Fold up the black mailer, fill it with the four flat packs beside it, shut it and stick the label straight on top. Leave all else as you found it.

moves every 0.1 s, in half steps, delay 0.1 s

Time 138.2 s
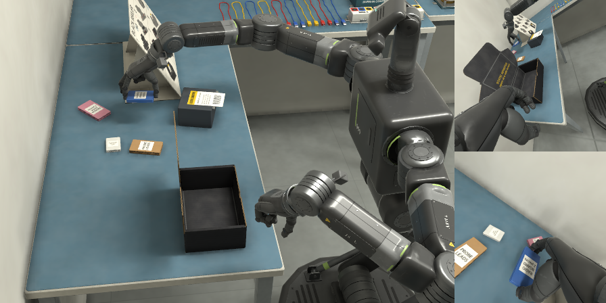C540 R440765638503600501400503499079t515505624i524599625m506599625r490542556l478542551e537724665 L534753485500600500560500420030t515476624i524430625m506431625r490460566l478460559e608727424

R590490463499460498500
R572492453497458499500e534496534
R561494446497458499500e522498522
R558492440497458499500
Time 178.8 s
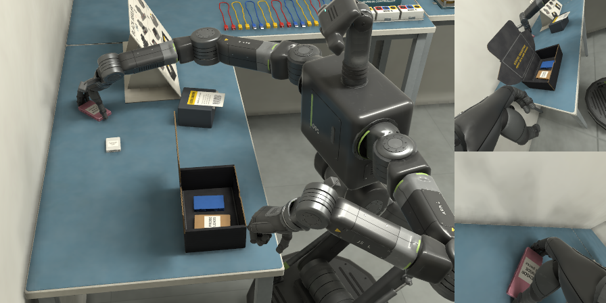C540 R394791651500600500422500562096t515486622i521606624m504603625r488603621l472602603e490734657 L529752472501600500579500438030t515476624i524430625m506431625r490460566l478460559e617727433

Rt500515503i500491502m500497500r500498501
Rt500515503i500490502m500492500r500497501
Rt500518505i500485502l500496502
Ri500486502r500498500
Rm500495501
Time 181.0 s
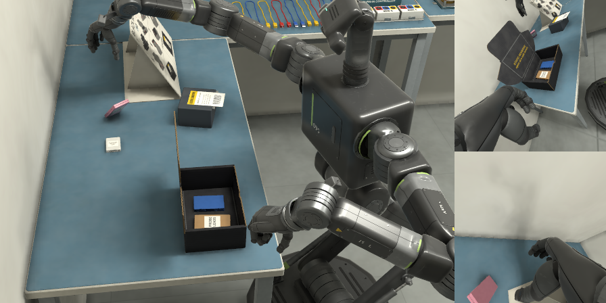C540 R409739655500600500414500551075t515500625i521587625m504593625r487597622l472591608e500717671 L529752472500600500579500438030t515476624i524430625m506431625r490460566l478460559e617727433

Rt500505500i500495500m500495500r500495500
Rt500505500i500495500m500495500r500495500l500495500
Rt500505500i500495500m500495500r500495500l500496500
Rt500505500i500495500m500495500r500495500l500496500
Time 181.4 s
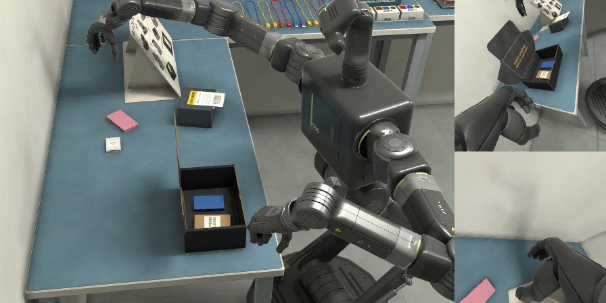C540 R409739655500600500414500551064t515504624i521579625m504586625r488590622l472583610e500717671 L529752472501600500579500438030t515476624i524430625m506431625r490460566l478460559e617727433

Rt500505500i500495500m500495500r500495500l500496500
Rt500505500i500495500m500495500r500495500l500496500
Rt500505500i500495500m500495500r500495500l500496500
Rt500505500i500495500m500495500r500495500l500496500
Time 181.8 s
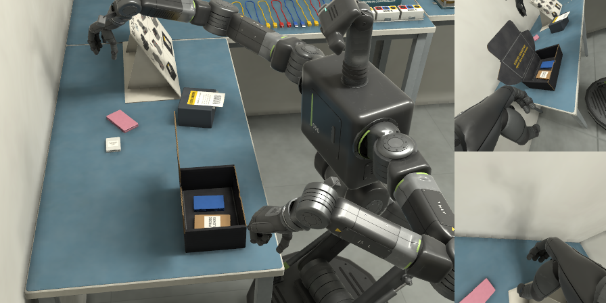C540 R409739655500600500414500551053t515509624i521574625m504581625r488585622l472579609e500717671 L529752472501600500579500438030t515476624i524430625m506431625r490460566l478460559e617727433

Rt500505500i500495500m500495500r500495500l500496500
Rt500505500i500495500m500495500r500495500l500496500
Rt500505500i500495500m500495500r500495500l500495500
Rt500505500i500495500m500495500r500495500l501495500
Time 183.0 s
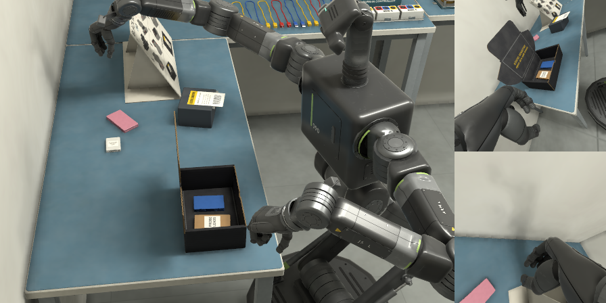C540 R409739655500600500414500551016t515527625i521555626m504562625r488566622l472560610e500717671 L529752472501600500579500438030t515476624i524430625m506431625r490460566l478460559e617727433

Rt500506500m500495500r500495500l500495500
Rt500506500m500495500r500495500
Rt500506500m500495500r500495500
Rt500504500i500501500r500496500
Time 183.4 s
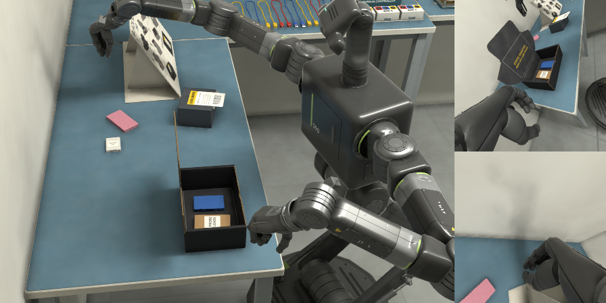C540 R409739655500600500414500551005t515534625i521551626m504556625r488560622l472554610e500717671 L529752472501600500579500438030t515476624i524430625m506431625r490460566l478460559e617727433

Rt500494502i501512503m499504502r500495498
Rt499475503i502531504m500518504r502486487l504494495
Rt500464501i503543501m501539503r503481467l510483479
Rt501464498i502540496m502540500r502487452l508483461
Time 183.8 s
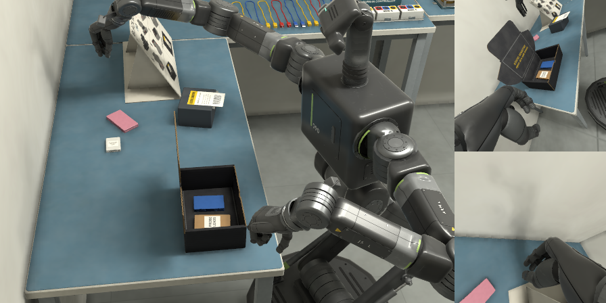C540 R409739655500600500414500551016t515530627i522563629m504559627r488551618l473552609e500717671 L529752472501600500579500438030t515476624i524430625m506431625r490460566l478460559e617727433

Rt501471495m502535496r501498460l503493459
Ri500514496l499503472
Rm501510497l498504488
Rr500500498
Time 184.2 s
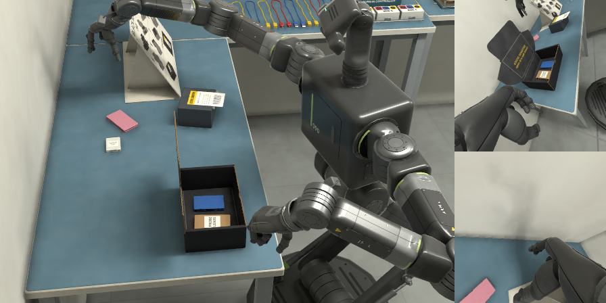C540 R409739655500600500414500551091t515494625i523598627m506600627r490539570l480536567e500717671 L529752472501600500579500438030t515476624i524430625m506431625r490460566l478460559e617727433

Rl500500498
hold
hold
R504502495503490501500t500511501i500496500m500494500
R508510490503480501500i500491500m500489500
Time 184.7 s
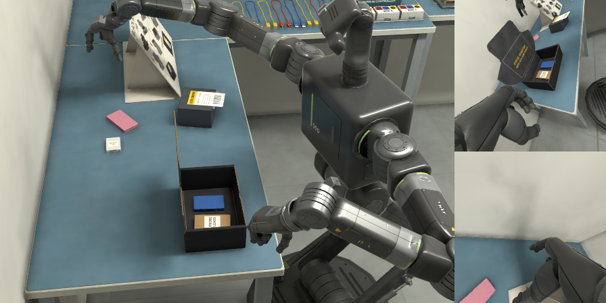C540 R409739655500600500414500551096t515488623i523603625m506607625r490540567l479539560e500717671 L529752472501600500579500438030t515476624i524430625m506431625r490460566l478460559e617727433

R512516486505472501500i500491499m500487500
R513520483505466501500t499506500m500494500
R514522480505462501500i501500499m500495500
R514522480505462501500t500505500i501499500m500498500
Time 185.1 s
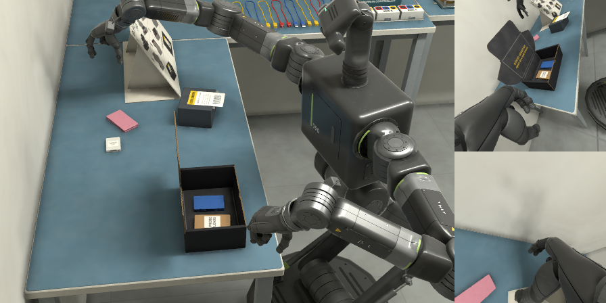C540 R411742652499600503406498535079t515500624i523592625m506594625r490540567l479539560e503719674 L529752472501600500579500438030t515476624i524430625m506431625r490460566l478460559e617727433

R514522480507462500500t500501500m500497500
R514522480508460502500
R514524480505460501500
R515524482505462501500
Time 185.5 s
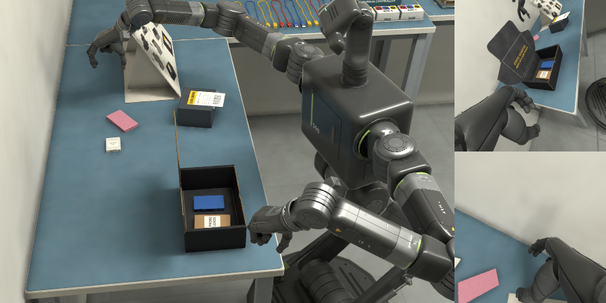C540 R413747649497600507400496509074t515503624i524591625m506592625r490540567l479539560e507721678 L529752472500600500579500438030t515476624i524430625m506431625r490460566l478460559e617727433

R513522483507462500500
R512522481507462500500
R512524481505462501500
R513524483505462501500
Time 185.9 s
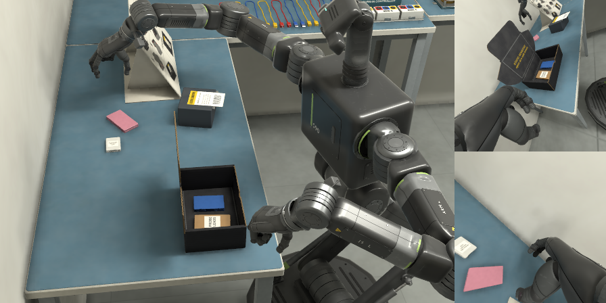C540 R416752645494599511402496481074t515502624i524591625m506591625r490540567l479539560e510723681 L529752472500600500579500438030t515476624i524430625m506431625r490460566l478460559e617727433

R512524486505462501500
R511524484505462501500
R511524487507460500500
R509524488508462502500
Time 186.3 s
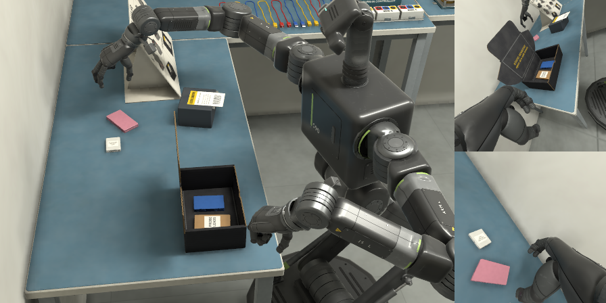C540 R418757642490599513410496456074t515502624i524591625m506591625r490540567l479539560e512724683 L529752472500600500579500438030t515476624i524430625m506431625r490460566l478460559e617727433

R509530488505466501500
R511542484505470501500
R511556484503480501500
R511566487
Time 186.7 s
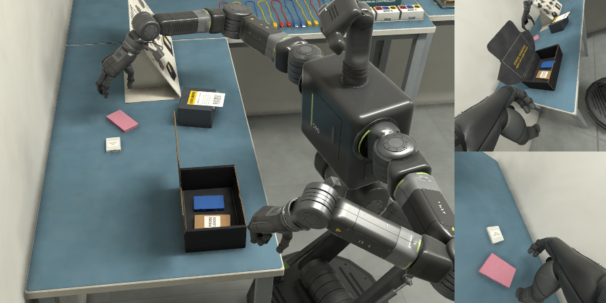C540 R419764640485598514423498436074t515502624i524591625m506591625r490540567l479539560e513726683 L529752472500600500579500438030t515476624i524430625m506431625r490460566l478460559e617727433

R507560491
R502544496e501500502
R502524499
hold
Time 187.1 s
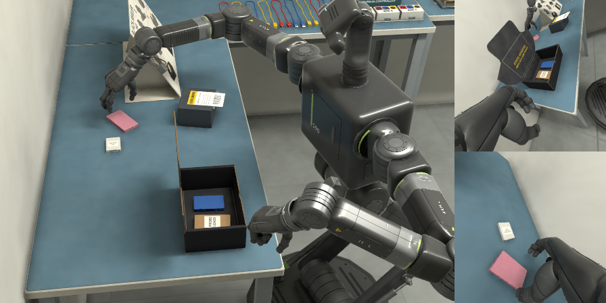C540 R421776638485598514426498433074t515502624i524591625m506591625r490540567l479539560e513727684 L529752472500600500579500438030t515476624i524430625m506431625r490460566l478460559e617727433

hold
hold
R503518498
R505536497
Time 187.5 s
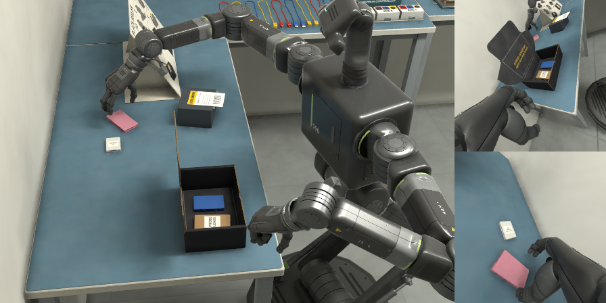C540 R421777638485598514426498433074t515502624i524591625m506591625r490540567l479539560e513727684 L529752472500600500579500438030t515476624i524430625m506431625r490460566l478460559e617727433

R508552498
R503552498
R502544499
R502532499
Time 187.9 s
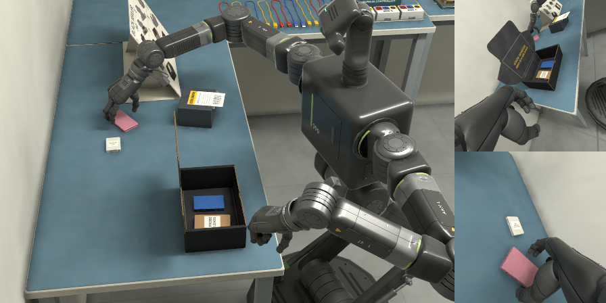C540 R422787637485598514426498433074t515502624i524591625m506591625r490540567l479539560e514729684 L529752472500600500579500438030t515476624i524430625m506431625r490460566l478460559e617727433

R502516499
R502506499
hold
Rt500505500i500496500m500497500
Rt500507500i500494500m500495500
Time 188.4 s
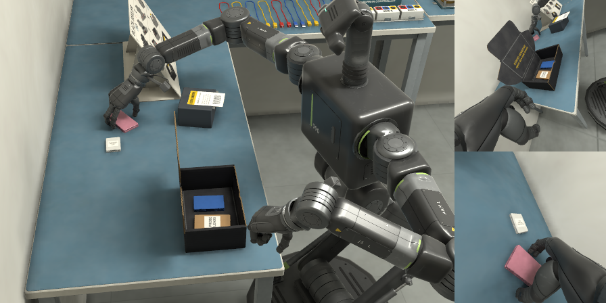C540 R422791637485598514426498433074t515502624i524591625m506591625r490540567l479539560e513729683 L529752472500600500579500438030t515476624i524430625m506431625r490460566l478460559e617727433

Rt500507500i500494500m500495500
Rt500506500i500494500m500495500
Rt500506500i500494500m500495500
Ri500494500m500495500
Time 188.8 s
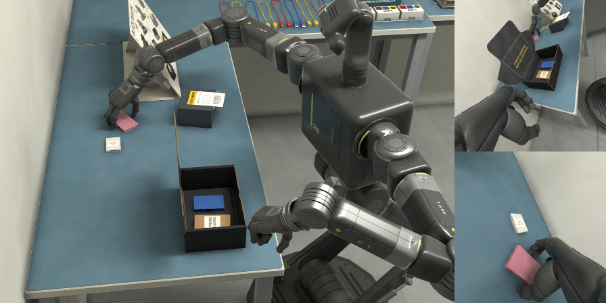C540 R422791637485598514426498433061t515510624i524585625m506586625r490540567l479539560e513729683 L529752472500600500579500438030t515476624i524430625m506431625r490460566l478460559e617727433

Rt500505500i500494500m500495500
Rt500499500i500495500m500495500
Rt500502500i499499500m500499500
Rt501508500i499497500m500498500r500501498l500500499
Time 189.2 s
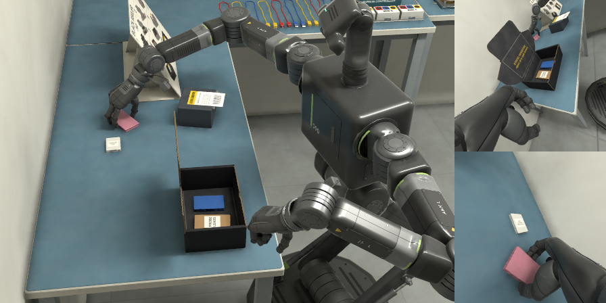C540 R422790637485598514426498433054t515512624i524581625m506581625r490540567l479539560e513729683 L529752472500600500579500438030t515476624i524430625m506431625r490460566l478460559e617727433

Rt501515499i499495500m500496499r500500497l500500497
Rt501516499i500494500m500495499l501500497
Rt501515498i500492499m500493498r500500497
Rm500492498r500500497l501501497
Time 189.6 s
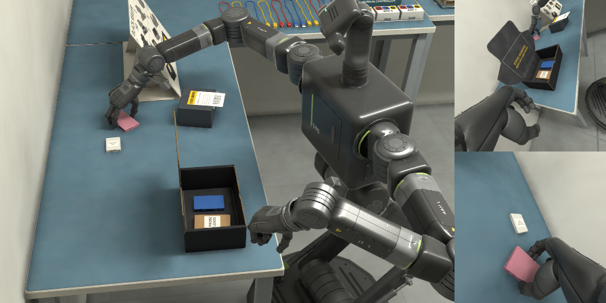C540 R422790637485598514426498433052t515514624i524581625m506581625r491540564l479539557e513729683 L529752472500600500579500438030t515476624i524430625m506431625r490460566l478460559e617727433

Ri499491499
Rt500515498r500500497
Rm500493499r499500497l500500498
hold
Rr500501497l500500498
hold
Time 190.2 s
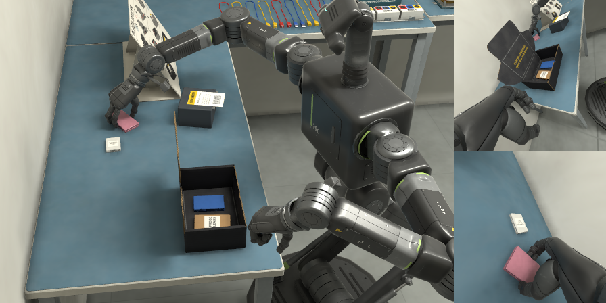C540 R422790637485598514426498433051t515514624i524580625m506581625r490540559l479540553e513729683 L529752472500600500579500438030t515476624i524430625m506431625r490460566l478460559e617727433

R498500501
Rr499501499l500501499
hold
hold
R499472498r500502499l500501499
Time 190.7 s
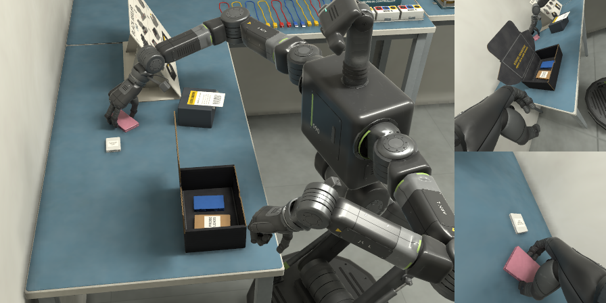C540 R421790638485598514426498433051t515514624i524580625m507581625r490541557l479541552e513730683 L529752472500600500579500438030t515476624i524430625m506431625r490460566l478460559e617727433

R501442497
R504408495
R511392491
R529394474499492498500
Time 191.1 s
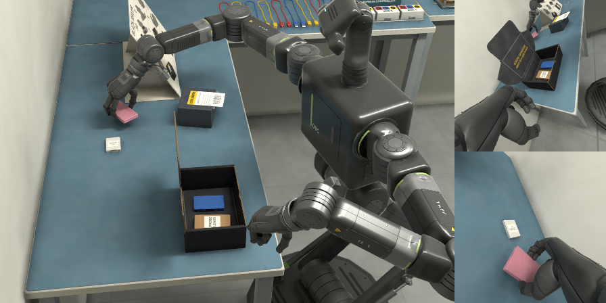C540 R422778637485598514426498433051t515514624i524580625m507581625r490543556l478542551e514728684 L529752472501600500579499438030t515476624i524430625m506431625r490460566l478460559e617727433

R549412453500484496500
R567442433499476494500
R577468422498474492500
R584484418498472492500
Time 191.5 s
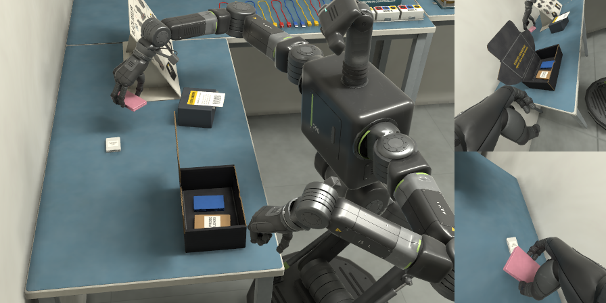C540 R432763627485598512434499425051t515514624i524580625m507581625r490543556l478542551e515726685 L529752472500600500579500438030t515476624i524430625m506431625r490460566l478460559e617727433

R586488417498472492500
R584490418498472492500e498494501
R584490418498472492500e494492497
R584490418498472492500e489494493
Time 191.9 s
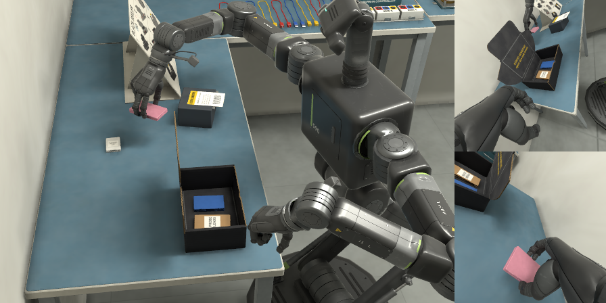C540 R447761612488599508448501415051t515514624i524580625m507581625r490543556l478542551e516725685 L529752472500600500579500438030t515476624i524430625m506431625r490460566l478460559e617727433

R583490416498472492500e477496485
R585490415498472492500
R584490418496474493500
R584490418496472493500
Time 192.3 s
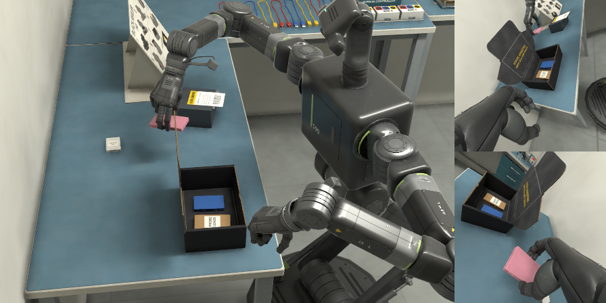C540 R466759594492600505467502406051t515514624i524580625m507581625r490543556l478542551e512724683 L529752472501600500579500438030t515476624i524430625m506431625r490460566l478460559e617727433

R582490419498472492500
R582490419498472492500
R581490417498474492500t502515498i500493500m499493499
R575492426496476493500e456488449
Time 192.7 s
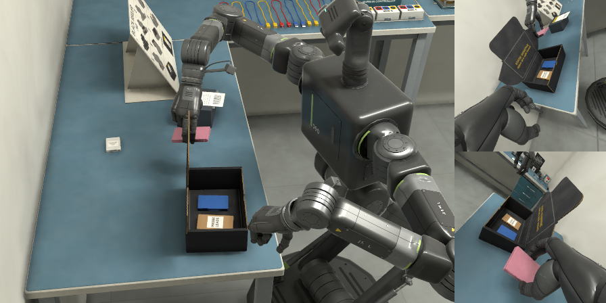C540 R480758579495600502484502401051t515514624i524580625m506581625r490543556l478542551e504723676 L529752472500600500579500438030t515476624i524430625m506431625r490460566l478460559e616727433

R565490436496480493500
R549492453497484495500
R535496468498488497500
R518496483
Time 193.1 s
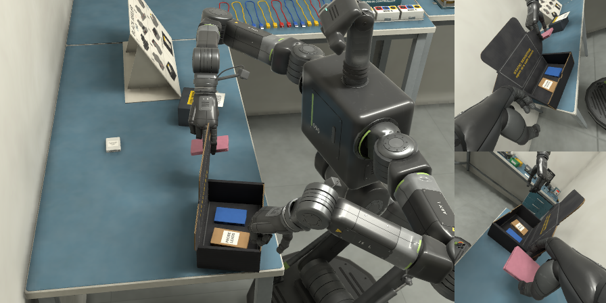C540 R494757565500600500499500400051t515514624i524580626m506581625r490543556l478542551e496721667 L529753472500600500579500438030t515476624i524430625m506431625r490460566l478460559e617726433

hold
hold
R501498502
hold
L498500504500506500500t500502500i500499500m500498500
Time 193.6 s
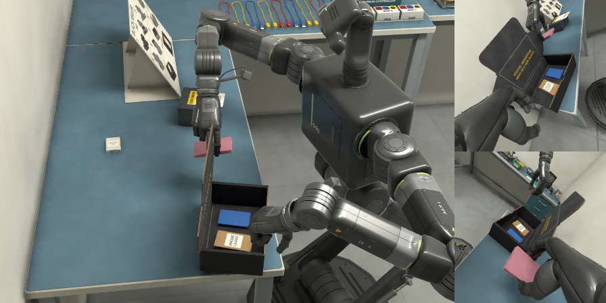C540 R496756564500600500500500400051t515514624i524580626m505581625r490543556l478542551e494721664 L529752472500600500579500438030t515476624i524430625m506431625r490460566l478460559e617726433

L492502507500514500500
L484506512500524500500
L479508515500532500500
L475510517500538500500
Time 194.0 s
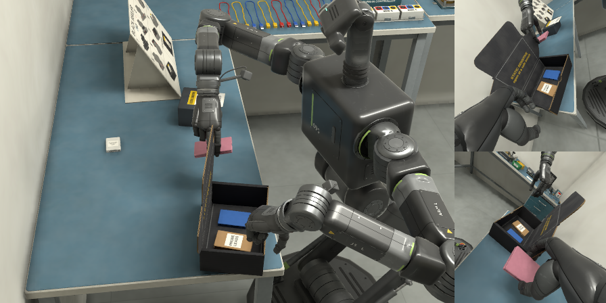C540 R496756564500600500500500400051t515514624i524580626m505581625r490543556l478542551e494721664 L528753473500600500573500432033t515477624i524429625m506429625r490460566l478460559e613727432

L473508518500540500500
Rt500515498i499492499 L473508518500542500500
L475508517500542500500
L476510519500540500500
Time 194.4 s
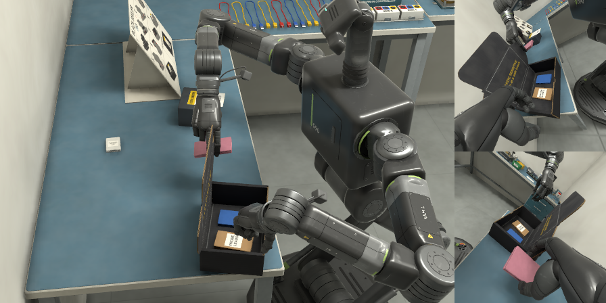C540 R496756564500600500500500400051t515514624i524580626m505581625r490543556l478542551e494721664 L522755476500600500549500413034t515478624i524429625m506429625r490460566l478460559e602730432

L476510519500540500500
L477510516500540500500
L477508516500540500500
L479510515500540500500e444504512
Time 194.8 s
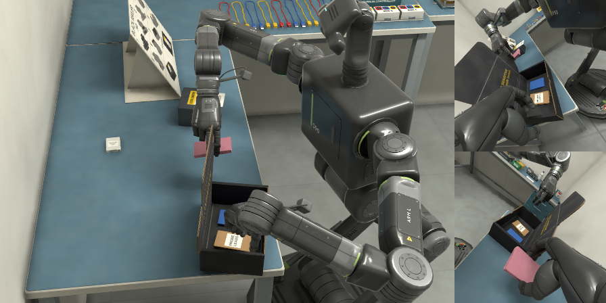C540 R496756564500600500500500400051t515514624i524580626m505581625r490543556l478542551e494721664 L517758479500600500526500404034t515478624i524429625m506429625r490460566l478460559e589733433

L483510515500540500500
L485524514500534500500
L483548515499524503500
L487572513498512501500
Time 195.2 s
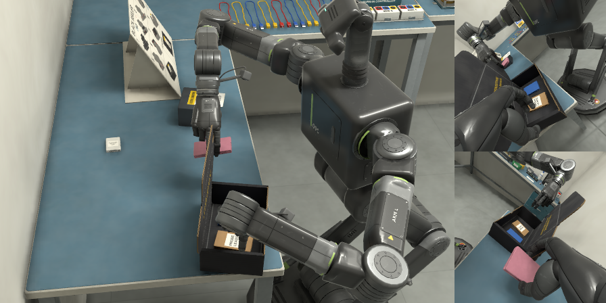C540 R496757564500600500500500400051t515514624i524580626m505581625r490543556l478542551e494721664 L513762482500600500498500400034t515478624i524429625m506429625r490460566l478460559e579735436

L495578508500504500500
L502572503
L503556501
L503534501
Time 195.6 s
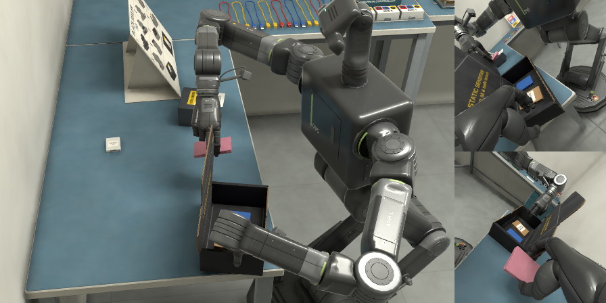C540 R496757564500600500500500400051t515514624i524580626m505581625r490543556l478542551e494721664 L511775484500600500494500400034t515478624i524429625m506429625r490460566l478460559e578741437

L502514499
hold
L501498502
Lt500495500i500505500m500505500
hold
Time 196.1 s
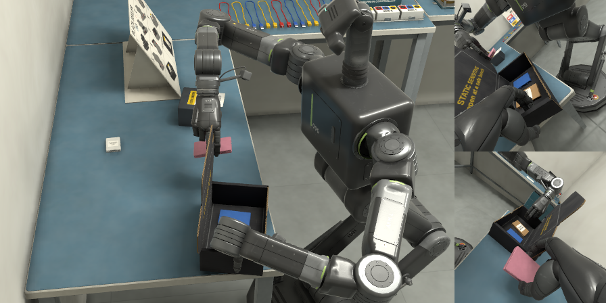C540 R496756564500600500500500400051t515514624i524580626m505581625r490543556l478542551e494721664 L511780484500600500494500400034t515478624i524429625m506429625r490460566l478460559e578743437

Lt500495500i500505500m500505500
Lt500496500i500505500m500505500
Lt500496500i500505500m500505500
Rt499515498m501494499 Lt500496500i500505500m500505500
